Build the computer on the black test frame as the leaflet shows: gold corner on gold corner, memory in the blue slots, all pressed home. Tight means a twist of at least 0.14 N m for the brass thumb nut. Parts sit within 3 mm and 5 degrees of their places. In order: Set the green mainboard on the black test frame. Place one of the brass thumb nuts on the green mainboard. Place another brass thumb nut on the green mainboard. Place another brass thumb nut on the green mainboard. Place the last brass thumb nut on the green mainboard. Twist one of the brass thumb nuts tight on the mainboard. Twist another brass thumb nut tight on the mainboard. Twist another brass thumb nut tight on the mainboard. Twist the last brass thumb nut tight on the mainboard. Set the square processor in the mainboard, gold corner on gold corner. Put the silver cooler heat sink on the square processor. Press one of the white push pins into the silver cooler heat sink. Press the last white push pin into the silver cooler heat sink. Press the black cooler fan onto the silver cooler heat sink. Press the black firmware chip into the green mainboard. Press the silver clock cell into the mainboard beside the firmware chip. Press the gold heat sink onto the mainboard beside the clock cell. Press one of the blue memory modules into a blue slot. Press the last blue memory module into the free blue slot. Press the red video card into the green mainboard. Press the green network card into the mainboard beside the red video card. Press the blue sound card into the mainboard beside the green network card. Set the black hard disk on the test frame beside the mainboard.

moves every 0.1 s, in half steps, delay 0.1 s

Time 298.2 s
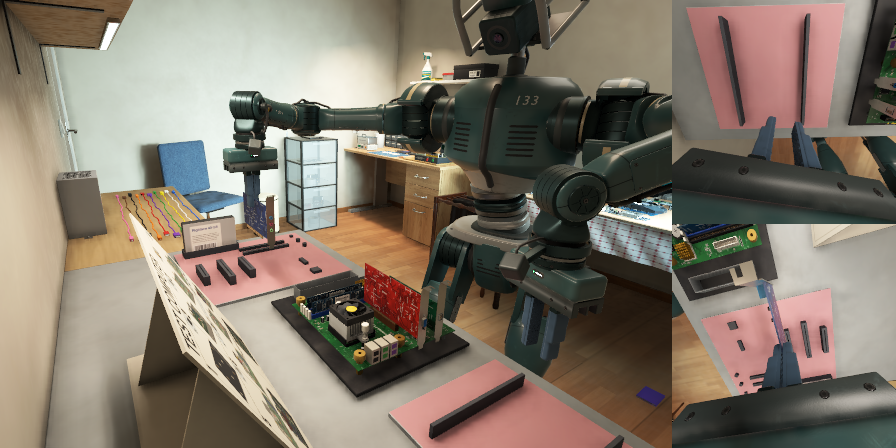C518 R456556465499600500414500449001e481512535 L569578361500600500471500596024e639495364

R596492450
R598492449
R596492450e492494456
R596492450
R596492450
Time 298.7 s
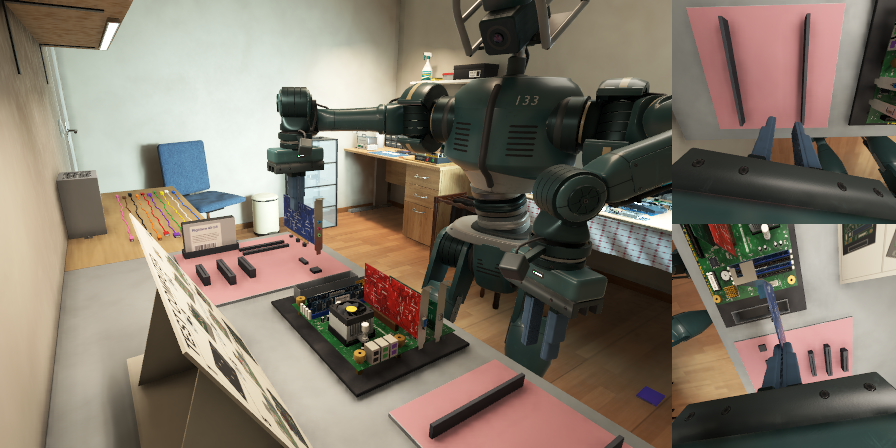C518 R481554452500600500414500449001e479512527 L569578361500600500471500596024e639495364

R596492450
R596490450
R596490450
R594492450
R594492450
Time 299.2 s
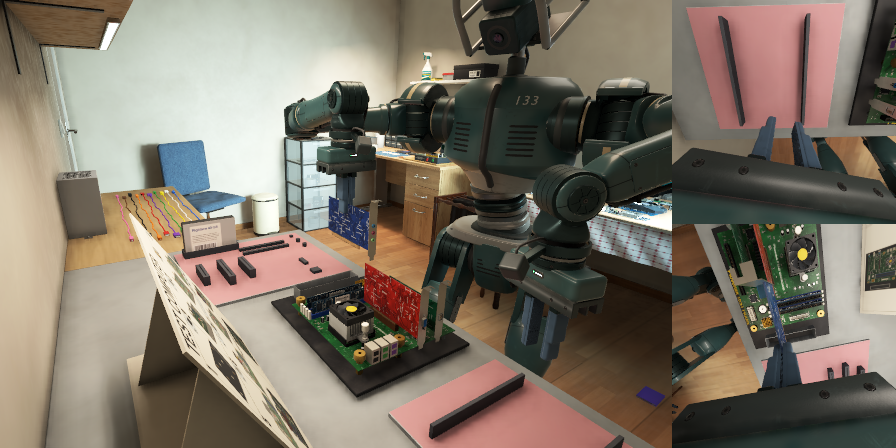C518 R508552438500600500414500449001e479512508 L569578361500600500471500596024e639495364

R596492450
R595492448
R593496448e531490413
R590508452e534492421
R572540464
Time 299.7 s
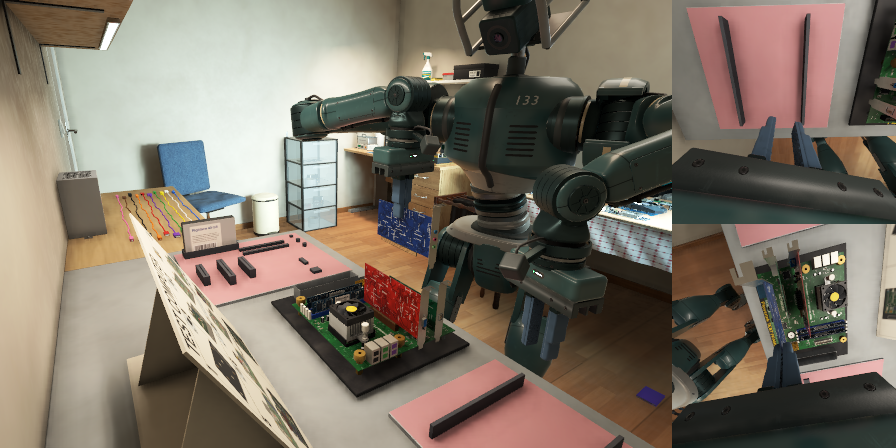C518 R533550425500600500414500449001e486510485 L569578361500600500471500596024e639495364

R547574476
R521596489
R506598498497500499500
R500578500
R500552500
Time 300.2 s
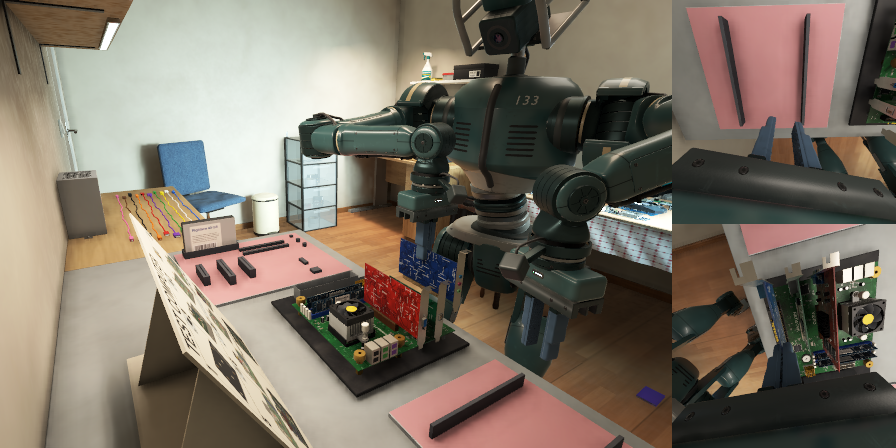C518 R542571421500600500414500449001e492519476 L569578361500600500471500596024e639495364

R500526500
hold
hold
hold
hold
R500514500
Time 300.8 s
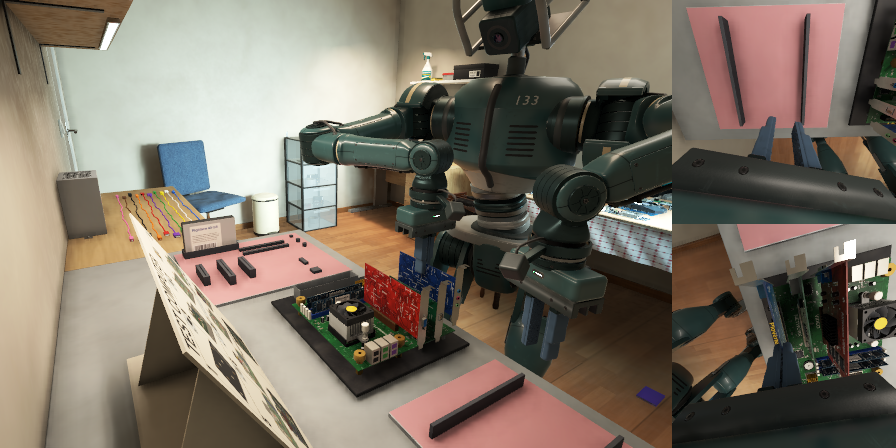C518 R542576421500600499414500449001e492522477 L569578361500600500471500596024e639495364

R502526499
R502528499
R500520500
R500512500
hold
